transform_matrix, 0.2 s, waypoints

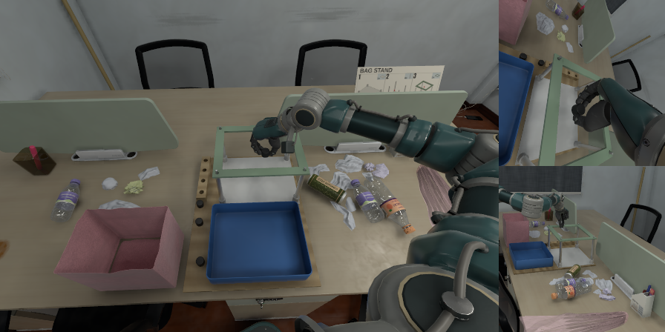R 531 -273 1000, 12 -13 -98, 74 67 0, 19, tips 15 29 124, 24 64 125, 7 64 126, -10 42 59, -22 41 53. Base. Head -24 49. Camera 124 -37 1469, 60 -26 -76, -41 -91 0
matrix: -0.659 0.742 0.122 0.531 0.730 0.671 -0.132 -0.273 -0.180 0.002 -0.984 1.000; gripper: 0.019; thumb: 0.015 0.029 0.124; index: 0.024 0.064 0.125; middle: 0.007 0.064 0.126; ring: -0.010 0.042 0.059; little: -0.022 0.041 0.053
base: 0.000 0.000 0.000
head: -0.419 0.854

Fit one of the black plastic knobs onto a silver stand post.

matrix: -0.625 0.772 0.118 0.561 0.761 0.636 -0.133 -0.324 -0.177 0.007 -0.984 1.003; gripper: 0.005; thumb: 0.016 0.035 0.123; index: 0.024 0.062 0.125; middle: 0.007 0.061 0.124; ring: -0.010 0.041 0.060; little: -0.021 0.040 0.054
base: 0.000 0.001 0.000
head: -0.410 0.855
